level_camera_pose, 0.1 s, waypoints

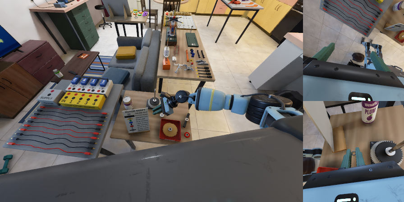R 20 579 320, -74 67 -8, -10 1 100, 14. L -458 142 65, 0 100 0, 99 0 16, 110. Base. Head -9 55. Camera 652, 0 82 57, 100 0 0
R505645330426567492490501600014 L385536266500600500599500516110 B500500500 E500500

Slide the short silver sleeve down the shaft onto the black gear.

R505633334426567493490500600010 E501500
